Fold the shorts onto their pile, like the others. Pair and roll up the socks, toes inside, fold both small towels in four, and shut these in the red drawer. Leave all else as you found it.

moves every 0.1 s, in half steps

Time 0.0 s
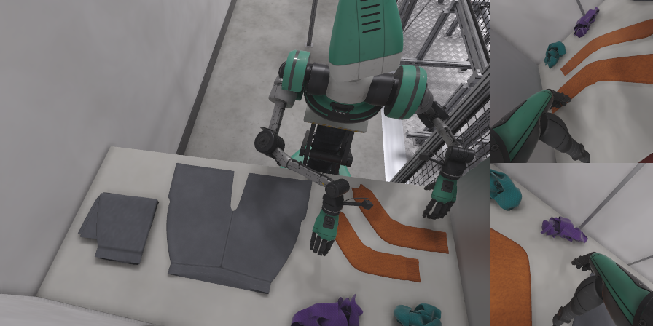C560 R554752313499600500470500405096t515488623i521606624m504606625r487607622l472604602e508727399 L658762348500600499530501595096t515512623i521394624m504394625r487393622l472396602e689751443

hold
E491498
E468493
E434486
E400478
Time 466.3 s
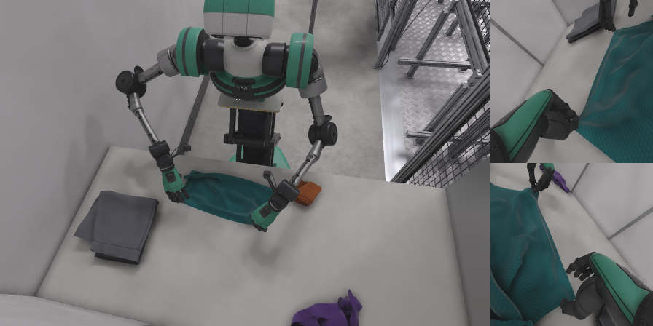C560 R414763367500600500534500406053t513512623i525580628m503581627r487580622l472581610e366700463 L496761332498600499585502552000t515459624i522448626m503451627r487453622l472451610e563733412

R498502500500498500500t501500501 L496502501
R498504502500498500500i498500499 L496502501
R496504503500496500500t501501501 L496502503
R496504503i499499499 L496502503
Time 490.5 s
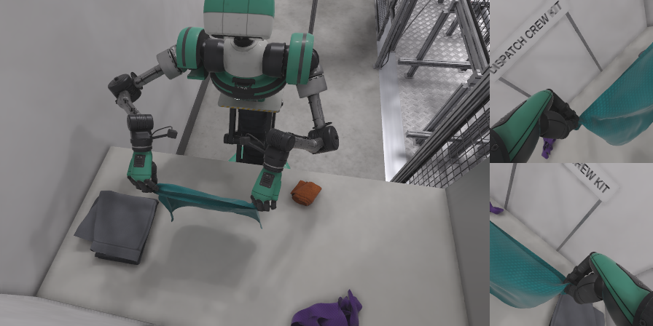C560 R409703345498598483490483402000t514539624i521550626m504550625r487547622l472549609e368688445 L497701327493598484539518590000t516457624i522449626m503451626r487453622l472451610e558717394

R500500502500496502500 L500500500500504500500
R500500502500488502500 L500500500500508498500
R500502500501480504500 L500502500499514496500
R500502500499474504500 L500502500499518496500
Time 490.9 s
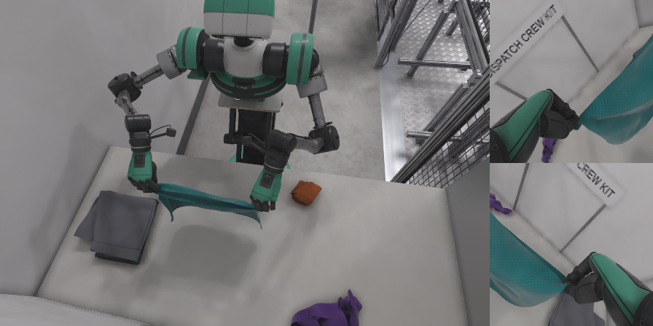C560 R409703345498599483500483401000t514539624i521550626m504550625r487547622l472549609e368688446 L497701327494598484546517587000t516457624i522449626m503451626r487453622l472451610e559717394

R500502500499470506500 L500502500499520496500
R500502500501470506500 L500502502499520496500
R500502500501470506500 L500502502497520496500
R500502500501470504500 L500504500497520496500
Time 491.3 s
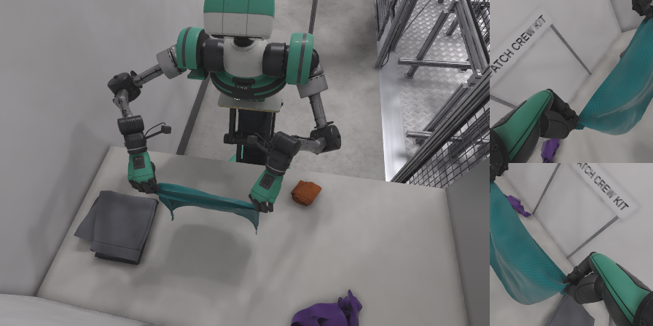C560 R409704345497598483522484404000t514539624i521550626m504550625r487547622l472549609e367688447 L497702327494598483559517579000t515456624i522449626m503451626r487453622l472451610e560716394

R500502502501470504500 L500504500499520496500
R500502500501472506500 L500502500499522496500
R500502500501470506500 L500502500499522496500
R500502500501470506500 L502502500499520496500
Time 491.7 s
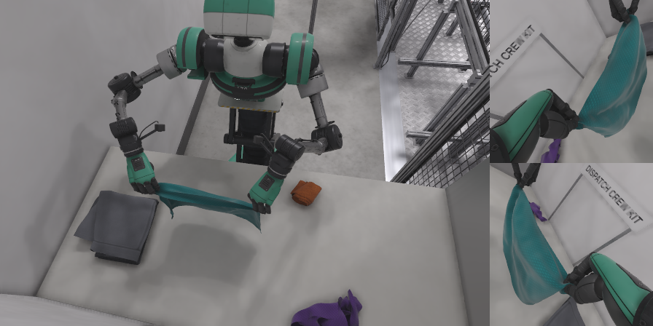C560 R409704345497599483543486411000t514539624i521550626m504550625r487547622l472549609e368688447 L497703327495599484571515569000t515456624i522449626m503451626r487453622l472451610e561716394

R500502502499470504500 L502502500499520496500
R500502502499470504500 L500502502499520496500
R500502500501470506500 L500502502499520496500
R500500500501470506500 L500504500499520496500
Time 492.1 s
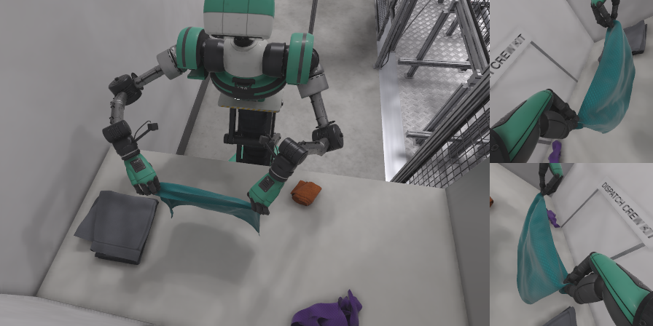C560 R409705345497598483561488422000t514540624i521550626m504550625r487547622l472549609e368689445 L497703328496599484580513558000t515456624i522449626m503451627r487453622l472451610e562714394

R502500500501472506500 L500504500499520496500
R500502500501472506500 L500504500499522496500
R500504500501470506500 L500502502499522496500
R500502500501470506500 L500502500499520496500
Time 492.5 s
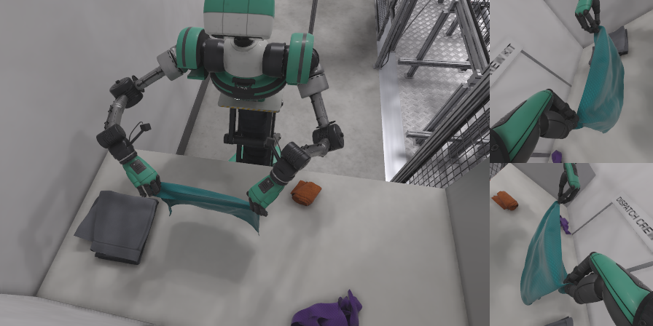C560 R409705345497598483575491435000t514540624i521550626m504550625r487547622l472549609e370690442 L497704328496599483587512547000t514456623i522449626m503451627r487453622l472451610e562713393

R500502502501470506500 L500502500499520496500
R500502502501470506500 L500502500499520496500
R500502500501474504500e507492484 L500502502499518496500
R500502500501478504500 L500502502498516498500
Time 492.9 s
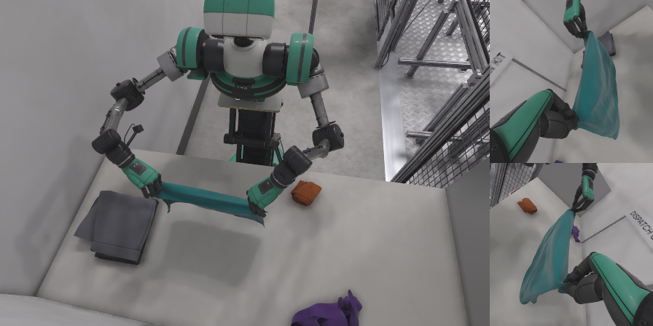C560 R409706345497598483588495453000t514540624i521550626m504550625r487547622l472549609e372689438 L496705328497599483594509533000t514455623i522449626m502450627r487453622l472451610e561712392

R500500500501482504500 L500500500500514498500
R500500502500488502500 L502500500500510498500
R500500500500494502500
hold
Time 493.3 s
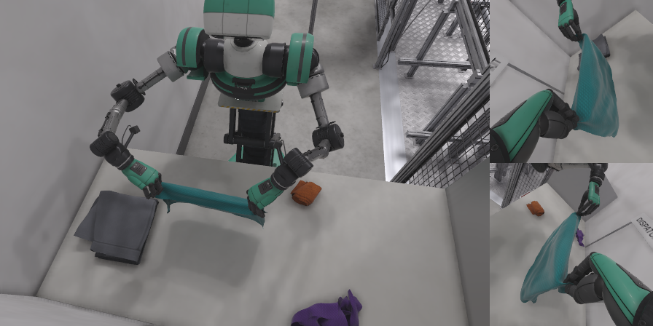C560 R409706345496598483592497460000t514540624i521550626m504550625r487547622l472549609e373688436 L497705327496598483596508528000t514455623i522449626m502450627r487453622l472451610e561711391

hold
hold
hold
hold
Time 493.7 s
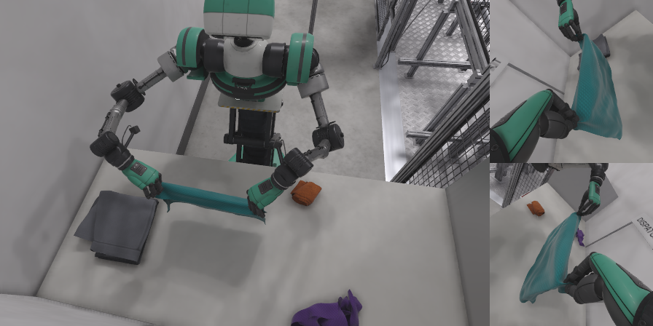C560 R409706345496599483592497460000t514540624i521550626m504550625r487547622l472549609e373688436 L497705327496598483596508528000t514455623i522449626m502450627r487453622l472451610e561711392

hold
hold
hold
hold
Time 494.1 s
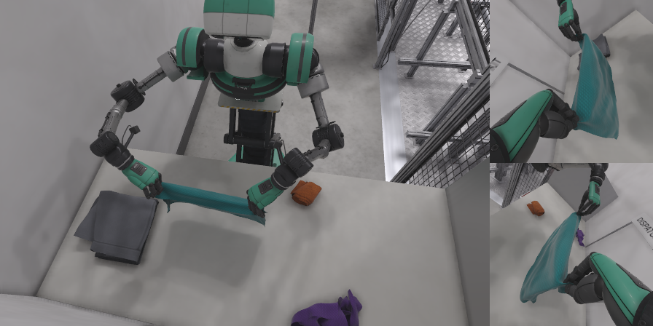C560 R409706345496598483592497460000t514540624i521550626m504550625r487547622l472549609e373688436 L497705327496598483596508528000t514455623i522449626m502450627r487453622l472451610e561711392

hold
hold
hold
hold
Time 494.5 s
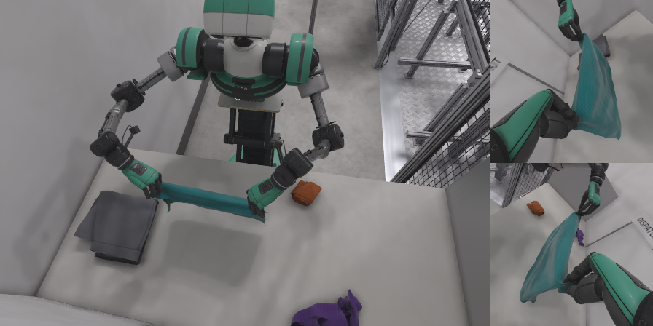C560 R409706345496598483592497460000t514540624i521550626m504550625r487547622l472549609e373688436 L497705327496598483596508528000t514455623i522449626m502450627r487453622l472451610e561711392

hold
hold
hold
hold
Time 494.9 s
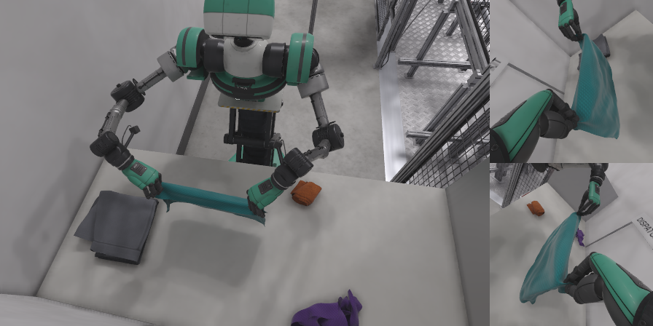C560 R409706345496598483592497460000t514540624i521550626m504550625r487547622l472549609e373688436 L497705327496598483596508528000t514455623i522449626m502450627r487453622l472451610e561711392

hold
hold
R500506502 L500508502
R501516506498500500500 L501516506498500500500
